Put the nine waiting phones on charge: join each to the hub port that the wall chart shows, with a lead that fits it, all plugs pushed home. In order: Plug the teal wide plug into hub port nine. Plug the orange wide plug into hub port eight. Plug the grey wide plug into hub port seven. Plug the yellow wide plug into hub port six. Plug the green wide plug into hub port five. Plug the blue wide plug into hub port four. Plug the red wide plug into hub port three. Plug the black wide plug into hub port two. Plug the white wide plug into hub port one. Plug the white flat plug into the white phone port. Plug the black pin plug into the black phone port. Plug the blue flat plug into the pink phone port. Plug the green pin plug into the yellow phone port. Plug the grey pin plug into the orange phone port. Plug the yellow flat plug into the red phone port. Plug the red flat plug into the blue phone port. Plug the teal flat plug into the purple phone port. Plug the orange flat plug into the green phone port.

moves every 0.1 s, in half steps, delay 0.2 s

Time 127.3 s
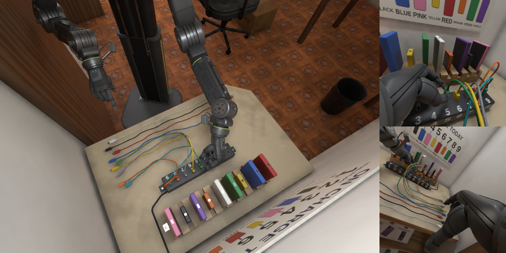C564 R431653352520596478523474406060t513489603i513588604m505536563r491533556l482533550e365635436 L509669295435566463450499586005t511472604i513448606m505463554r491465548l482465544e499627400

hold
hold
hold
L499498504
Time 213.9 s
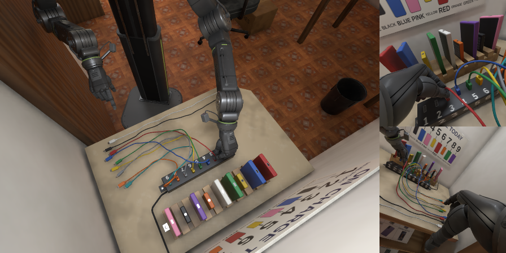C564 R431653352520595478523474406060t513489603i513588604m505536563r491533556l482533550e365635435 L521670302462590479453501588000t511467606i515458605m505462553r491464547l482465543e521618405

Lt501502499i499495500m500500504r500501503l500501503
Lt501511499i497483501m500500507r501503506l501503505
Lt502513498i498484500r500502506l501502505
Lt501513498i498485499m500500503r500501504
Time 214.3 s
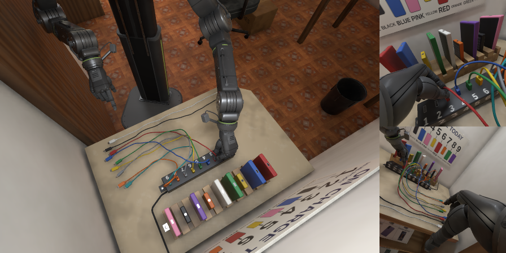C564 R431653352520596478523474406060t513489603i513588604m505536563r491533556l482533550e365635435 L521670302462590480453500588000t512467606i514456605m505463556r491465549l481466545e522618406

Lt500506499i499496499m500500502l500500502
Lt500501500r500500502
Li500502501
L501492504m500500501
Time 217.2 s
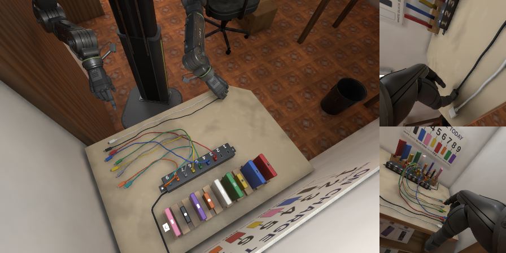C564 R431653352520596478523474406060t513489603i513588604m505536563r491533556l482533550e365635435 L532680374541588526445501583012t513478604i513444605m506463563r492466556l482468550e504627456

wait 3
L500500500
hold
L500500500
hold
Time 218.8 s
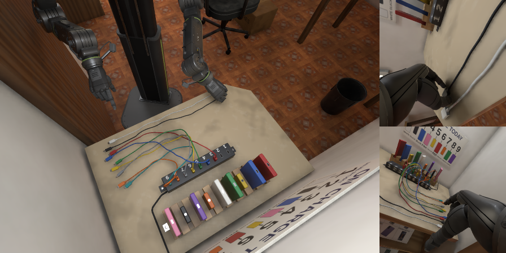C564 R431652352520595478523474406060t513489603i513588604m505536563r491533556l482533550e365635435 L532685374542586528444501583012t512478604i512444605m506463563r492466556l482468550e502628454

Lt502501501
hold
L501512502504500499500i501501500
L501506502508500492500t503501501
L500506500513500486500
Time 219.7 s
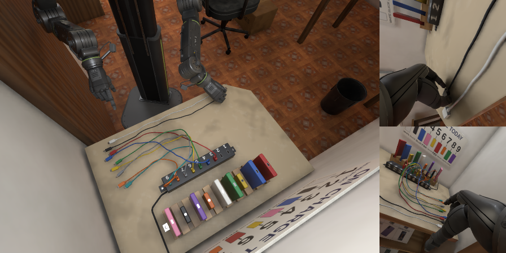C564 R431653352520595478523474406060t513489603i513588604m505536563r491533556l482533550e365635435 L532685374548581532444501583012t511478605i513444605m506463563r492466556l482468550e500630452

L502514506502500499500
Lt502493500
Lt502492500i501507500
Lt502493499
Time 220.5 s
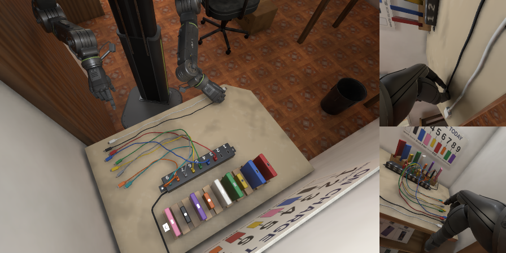C564 R431652352520595478523474406060t513489603i513588604m505536563r491533556l482533550e365635435 L532685373553577534445502583004t511471605i512445607m506463563r492466556l482468550e500630450

Li503517495l501500498
L502508508m500500497r500500498l501500498
L502500508r500500498l501500498
L502488506m500500497r500500498
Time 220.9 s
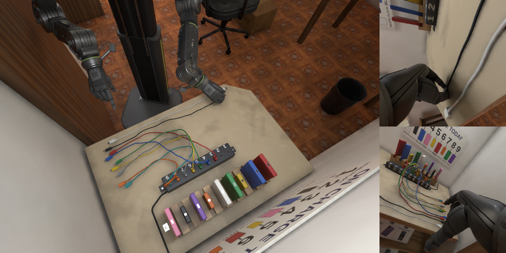C564 R431652352520595478523474406060t513489603i513588604m505536563r491533556l482533550e365635435 L532685373553577534445502583003t512469605i512445606m506463560r492466553l482467548e500630450

L504474505t502488496r500500498l500500498
L501468504t501489496i502514496m500500497r500500498l500500498
L499476504t500492497i501509497r500500498
L497488503t501493498i501508498m500500498r500499499l500499499
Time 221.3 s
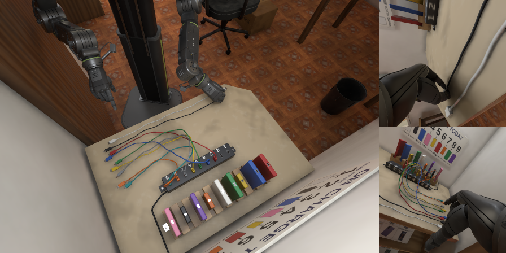C564 R431653352520596478523474406060t513489603i513588604m505536563r491533556l482533550e365635435 L532684374552578535444500583003t512469605i513446606m506463557r492466551l483467546e500630451

Lt501492498l500499500
Lm499500500r500498500
Lm500500501
L500496500499500502500
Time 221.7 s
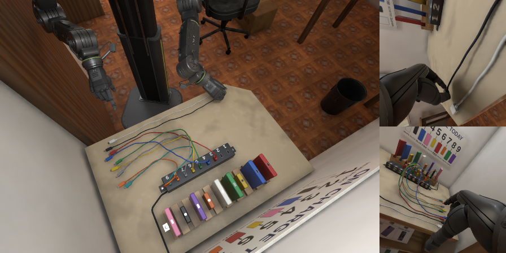C564 R431652352520595478523474406060t513489603i513588604m505536563r491533556l482533550e365635435 L532681374552578535444500583004t512470605i513446606m506463555r492466549l482466544e500630452

L500484494491500513500
L501470483482502526500
L501462466476502534500e510496506
L501464452473502539500
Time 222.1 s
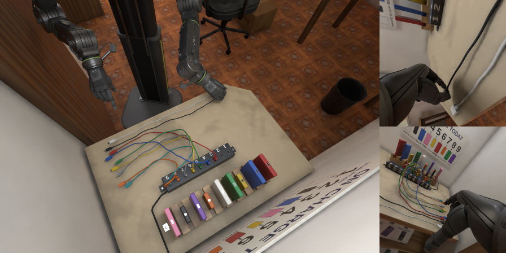C564 R431653352520596478523474406060t513489603i513588604m505536563r491533556l482533550e365635435 L532681373551579534444500583004t512470605i513446606m506463556r492465549l482466545e501630452

L500468440472502541500
L499472430472502541500
L499474423472502541500l500500501
L500478419472502541500t501490497i501509497
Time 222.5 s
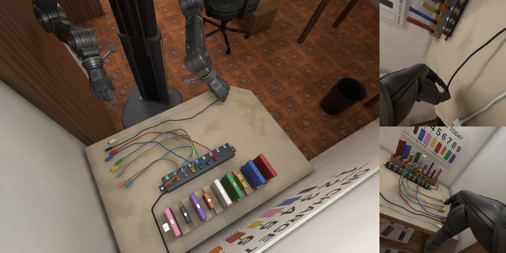C564 R431653352520595478523474406060t513489603i513588604m505536563r491533556l482533550e365635435 L532675366532592522445499584004t512470605i513446606m506463556r492465549l482466545e503629451

L500480417472502541500t501489497i501511497l500499500
L499480415472502541500t502488496i502512497m500500499r499500499l500499499
L499480413471502539500t502487495i502513496m500500498r499500498l500499498
L499480413471502539500t502486495i502514496
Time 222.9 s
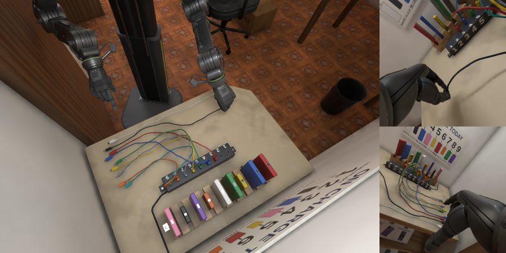C564 R431653352520596478523474406060t513489603i513588604m505536563r491533556l482533550e365635435 L531672352509599507446499584003t512470605i513446606m506463556r492465550l482466545e506630444

L499480413471502539500t502486495i502515495r500499498
L499482413472502541500m500499499
L501482413472502541500
L501482413472502541500
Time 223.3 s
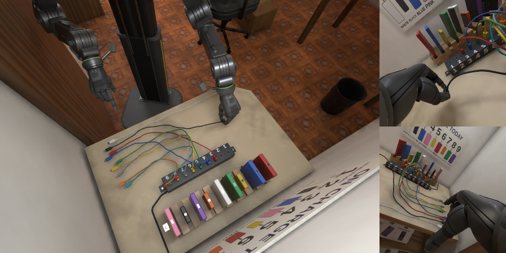C564 R431653352520596478523474406060t513489603i513588604m505536563r491533556l482533550e365635435 L530669336485599491448500585003t512470605i513446606m506463554r491464548l482465543e509630433

L499486415472502541500
L499490421472500541500
L500498432471500539500
L500506442471500539500
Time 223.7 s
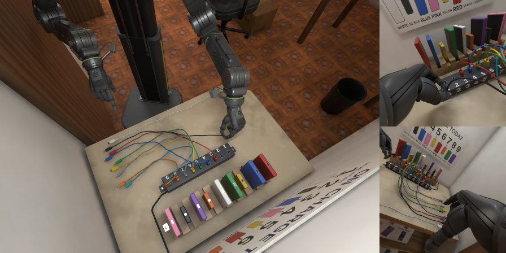C564 R431653352520596478523474406060t513489603i513588604m505536563r491533556l482533550e365635435 L529666320462589477449500586003t512470605i513446606m506462553r491464547l482465543e512628422

L500516456471502539500
L500524471473502539500
L500520485480500526500
hold
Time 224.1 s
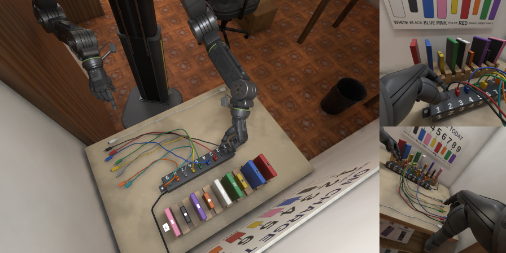C564 R431653352520596478523474406060t513489603i513588604m505536563r491533556l482533550e365635435 L529666309442573464449502586003t512470605i513446606m506462553r491464547l482465543e512626412

hold
L497498503500500500500t501488496i502513496
Lt501492498i501509498
Lt501493498i501508498m499501501r500501501l500500501
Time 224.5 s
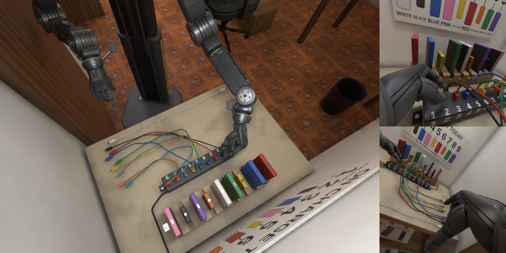C564 R431653352520596478523474406060t513489603i513588604m505536563r491533556l482533550e365635435 L529669306434562459449503586003t512470605i513446606m506462553r491464547l482465543e510626407

Lt501492498m499501502r500501502
Ll501501502
Lm500500502
hold
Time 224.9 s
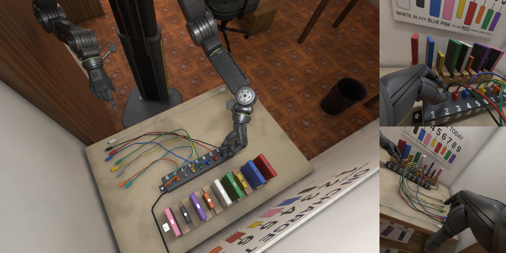C564 R431653352520596478523474406060t513489603i513588604m505536563r491533556l482533550e365635435 L528669306434562459449503586004t512470605i513446606m505463554r491465548l481465544e510626407

hold
L499502502499500504500t502489496i502510497
L499508504497502511500t502488496m500500499l500500499
L499510504496502514500r500500499l500499499
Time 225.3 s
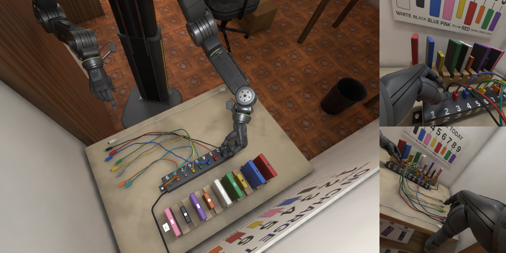C564 R431653352520596478523474406060t513489603i513588604m505536563r491533556l482533550e365635435 L528669306434563459449503586004t511470605i513446606m505463556r491465549l482466545e510626407

L499508504i501511497m500500498
L499506504499492502500
L497504505500482500500
L495504505500486500500
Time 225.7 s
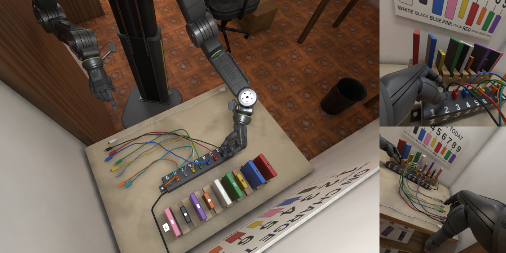C564 R431653352520596478523474406060t513489603i513588604m505536563r491533556l482533550e365635435 L528670307430558459450501587003t512470605i513446606m505463555r492465549l482465544e510625405

L497504503500502500500t502487496i502513496r500499499l500500499
L499504498500522500500t502486495i502514496
L503502495500532500500t502484494i503516495m500500499
L502502499500520500500t502482493i503518494r500500499
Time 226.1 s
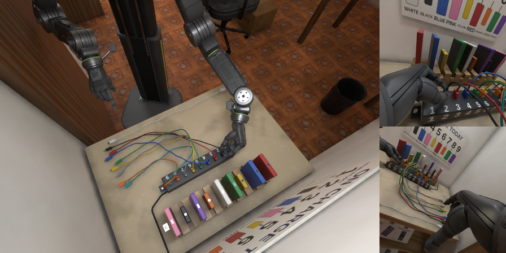C564 R431652352520595478523474406060t513489603i513588604m505536563r491533556l482533550e365635435 L528671307432557454445501583003t512470605i513446606m505463554r492464548l482465544e509627407

L499500502500498500500t501481493i503520493
L495500505500486500500t500480492
hold
hold
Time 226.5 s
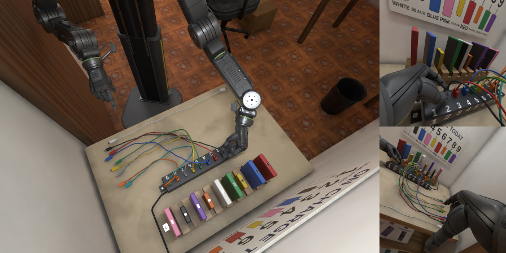C564 R431653352520596478523474406060t513489603i513588604m505536563r491533556l482533550e365635435 L529671306427557462455501589003t514469605i514446606m505463553r492464547l482465543e512623402

hold
hold
hold
hold
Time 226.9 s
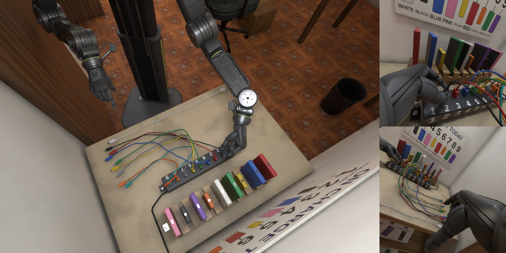C564 R431653352520595478523474406060t513489603i513588604m505536563r491533556l482533550e365635435 L528671307429557459450501587002t512469605i515446606m505463553r492464547l482465543e510625404

L495502505500486500500t503473487i503528487
L494504508500476500500t505468483i505532483
L494506508500476500500i505533483
L493508506
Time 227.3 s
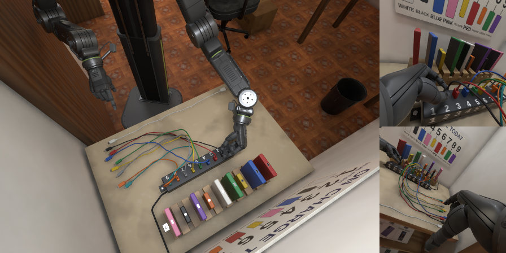C564 R431653352520595478523474406060t513489603i513588604m505536563r491533556l482533550e365635435 L528671307430557458449501586002t513469605i514446606m505463553r492464547l482465543e510625405

L493512506497494497500
L495516505495498495500
L497518505499500498500
L497520503505500503500
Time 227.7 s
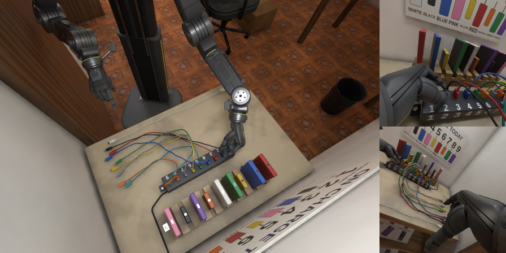C564 R431653352520595478523474406060t513489603i513588604m505536563r491533556l482533550e365635435 L528672307435557450440502580002t513468604i513447606m505463553r492464547l482465543e507628409

L498518501510500506500
L496516499512500505500t500469483i506534482
L495508497504500501500
L492502502499500498500
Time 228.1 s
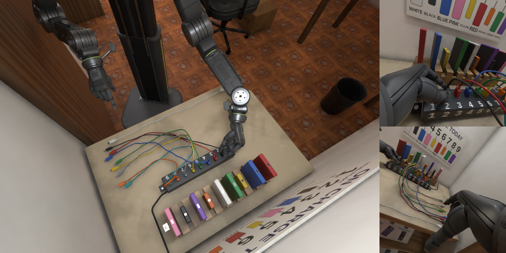C564 R431653352520595478523474406060t513489603i513588604m505536563r491533556l482533550e365635435 L528674307435557450440502580001t516468604i513446606m505463553r492464547l482465543e507628408

hold
L495504504498500499500
hold
hold
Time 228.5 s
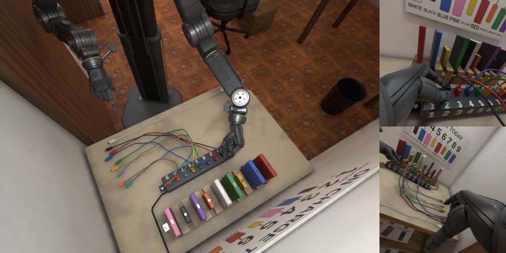C564 R431652352520595478523474406060t513489603i513588604m505536563r491533556l482533550e365635435 L528674307435557451440501580001t514468604i513446606m505463553r492464547l482465543e507628408

L497504503
hold
Lt500470484
hold
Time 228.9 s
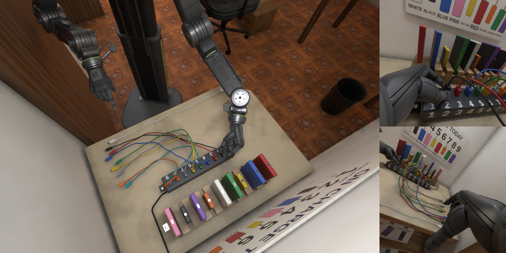C564 R431653352520595478523474406060t513489603i513588604m505536563r491533556l482533550e365635435 L528674307435557450440502580001t515468604i513446606m505463553r492464547l482465543e507628408

L497504503502502499500t500471485i506533483
L497504503502506499500t500472486i506532484
L497506503502510499500
L497506503500512500500t499473487i505531485
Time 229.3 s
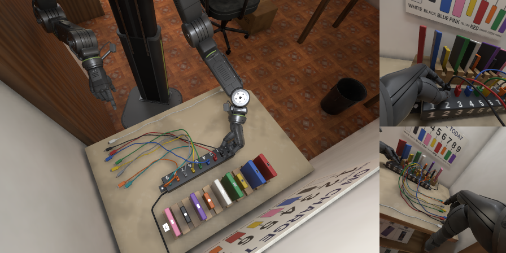C564 R431653352520595478523474406060t513489603i513588604m505536563r491533556l482533550e365635435 L528674307434557450440501580001t514468604i513446606m505463553r492464547l482465543e507628408

L497506503500514500500
L499506502500512500500t499474487
Li504530485
L497504503502502499500i504530486
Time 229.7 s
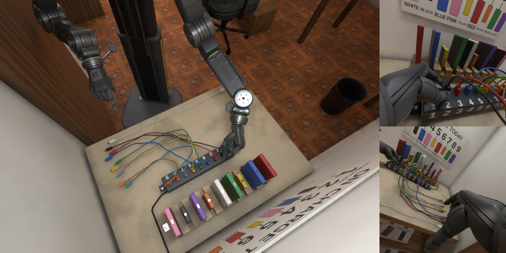C564 R431653352520595478523474406060t513489603i513588604m505536563r491533556l482533550e365635435 L528674307432557454446502584001t514468604i514446606m505463553r492464547l482465543e508626405

L497504503502498499500
hold
hold
hold
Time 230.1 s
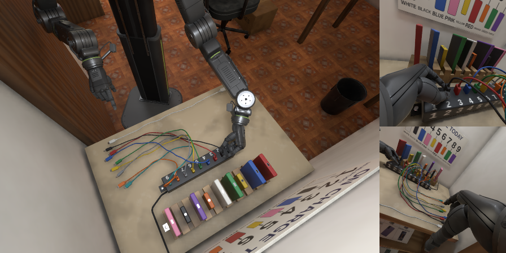C564 R431653352520595478523474406060t513489603i513588604m505536563r491533556l482533550e365635435 L528674307430557456448502585002t513468604i513446606m505463553r492464547l482465543e509625404

L496506501502498499500t501472486i505531485
L494506502502496499500
L494506502
L494506500500496500500
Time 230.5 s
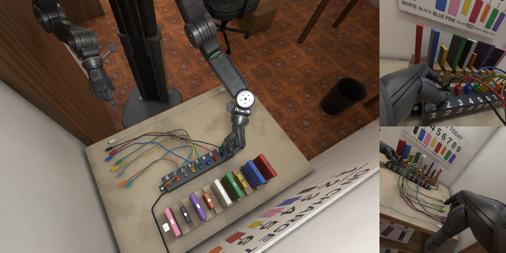C564 R431653352520595478523474406060t513489603i513588604m505536563r491533556l482533550e365635435 L528674307431557456447502585002t513468604i513446606m505463553r492464547l482465543e509625405

L496508501500496500500
L497508503500496500500
hold
L496508501502502499500
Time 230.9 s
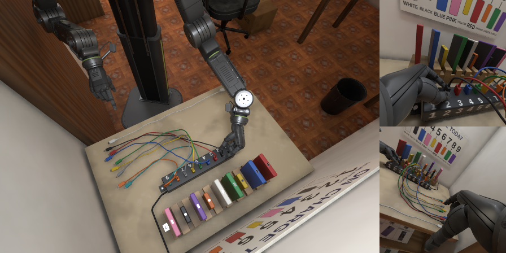C564 R431652352520595478523474406060t513489603i513588604m505536563r491533556l482533550e365635435 L528674307432557454445502584002t513468604i514446606m505463553r492464547l482465543e508626405

hold
hold
hold
L496504501t500474487i504529486m500499500
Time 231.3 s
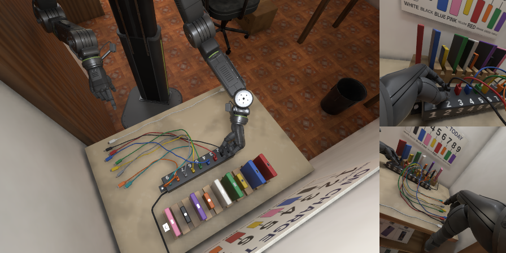C564 R431652352520595478523474406060t513489603i513588604m505536563r491533556l482533550e365635435 L528675307432557454445502584001t513468604i514446606m505463553r492464547l482465543e508626405

L496500501t500481492i503521491
Lt500494498i501508498m500501500
Lt500501500i498499500m500501500
Li495497500
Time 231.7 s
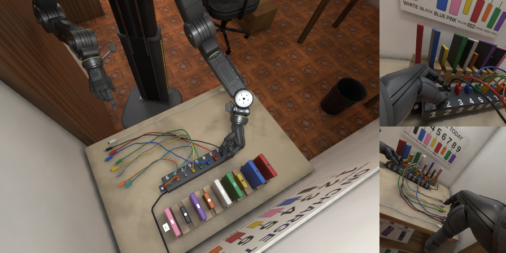C564 R431653352520595478523474406060t513489603i513588604m505536563r491533556l482533550e365635435 L528675307432558455445501584003t513469605i519447606m505462553r492464547l482465543e509626405

L496498501t500500499i498497500
Lt500501500i499498500
Lt500506500i500496500m500500502r500501501l500500501
Lt500507500i499498500m500500505r500502503l500501503
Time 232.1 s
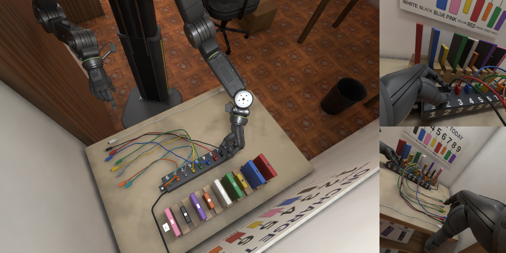C564 R431653352520596478523474406060t513489603i513588604m505536563r491533556l482533550e365635435 L528675307432558455445501584006t513471605i514444606m505463553r492464547l482465543e508626406

Lt500505499i499501499r500501505
Lt500502500i499503499m500500505l501501504
Lm500500505r500500502l500500503
L498490501507502488500t500499500r500500502
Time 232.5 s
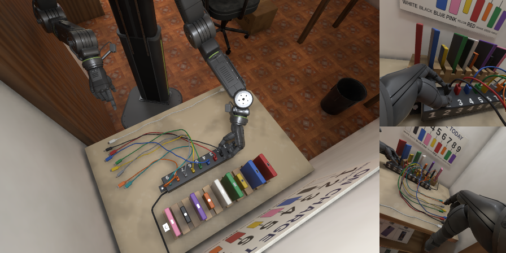C564 R431653352520596478523474406060t513489603i513588604m505536563r491533556l482533550e365635435 L528675307432558455445501584012t513477604i513442606m505463557r492466551l482466546e508626406

L495484497514504475500t500499500
L495478495522506467500m500500501r500500502l500500501
L495476495523508464500m500500501r500500502
L495474495523508462500l501501502
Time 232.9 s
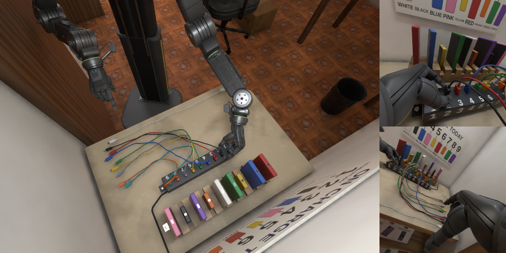C564 R431653352520596478523474406060t513489603i513588604m505536563r491533556l482533550e365635435 L528674307436565459447501585011t513477604i513444605m505463561r492466553l481466548e509626407

L495476495523508462500l501501501
L495476495523508462500
L495476495523508464500
L495482497516506475500
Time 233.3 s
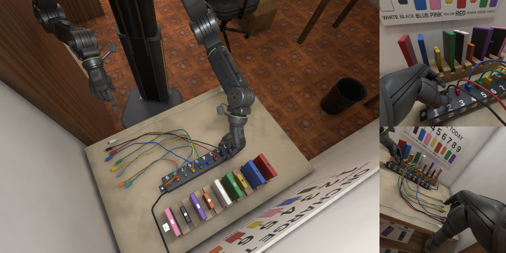C564 R431653352520596478523474406060t513489603i513588604m505536563r491533556l482533550e365635435 L528671306451582472451501587011t513477605i513444605m505463562r492466555l482467550e513625409

hold
hold
hold
hold
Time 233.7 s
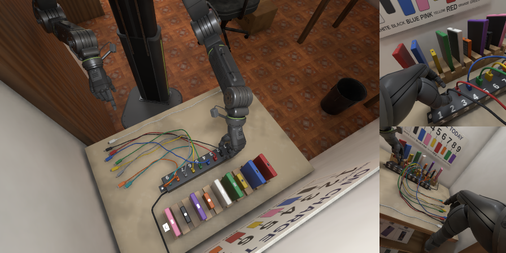C564 R431653352520596478523474406060t513489603i513588604m505536563r491533556l482533550e365635435 L528669305462590480454500589011t513477605i513444605m505463562r492466555l482467550e514624407

hold
hold
L499496502
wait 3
L493498506499500498500
L491498507t500497500i500503500
L491500507t500495500i500505500
Li500505500
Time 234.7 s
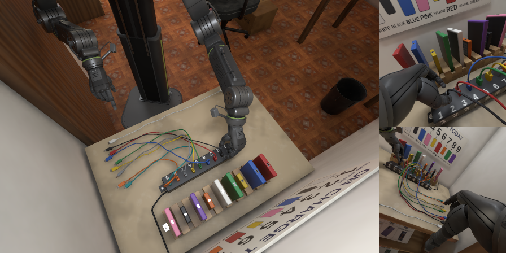C564 R431653352520596478523474406060t513489603i513588604m505536563r491533556l482533550e365635435 L528668306462590480454500589011t513477605i513444605m505463562r492466555l482467550e514624407

L497498503t500495500i501505500
Lt500496500i501505500
Lt500496500i501505500
Lt499495500i500505500
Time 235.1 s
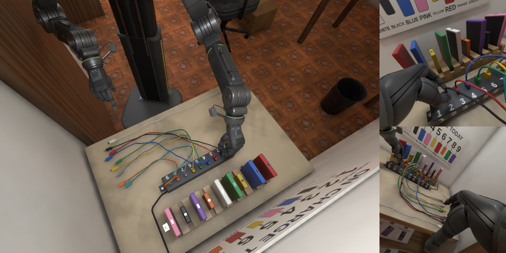C564 R431653352520596478523474406060t513489603i513588604m505536563r491533556l482533550e365635435 L527669306463591480454500589003t513472605i513449605m505463562r492466555l482467550e514624408

Lt499495500i500505500
Lt500496499i500504499
Lt501491497i502510497m500500499r500500499l500500499
Lt502485495i503516494m500500497r500500498l500500498
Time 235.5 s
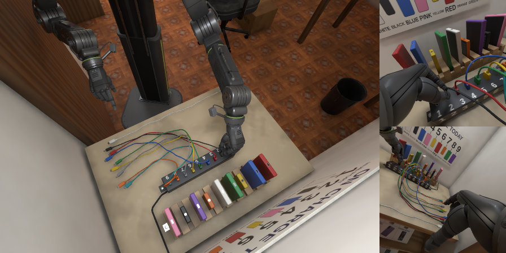C564 R431653352520596478523474406060t513489603i513588604m505536563r491533556l482533550e365635435 L527668306463591480454500589000t512468605i513453606m505463562r492466555l482467550e514624408

Lt501483494l501500498
Lt501485495i501512495m500500497r500500498l501500498
Lt500488497i499508497m500500497r500500498l501500498
Lt500489497i499507497r500500498l500500498
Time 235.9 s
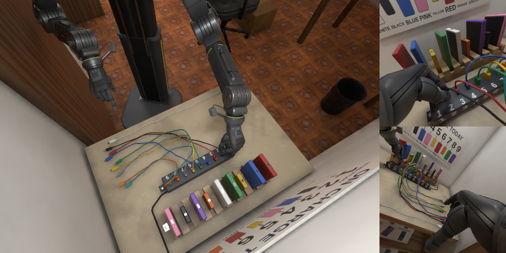C564 R431653352520596478523474406060t513489603i513588604m505536563r491533556l482533550e365635435 L527669306463591480454500589000t513469605i516457605m505463560r492466553l482467548e514624408

Lt501489497i501509497m500500497r500500498
Lt502488496i502511496r500500498l500499499
Lt502487496i502512496m500500498l500499499
Lt502486495i502514495m500499498r500499498l500499498
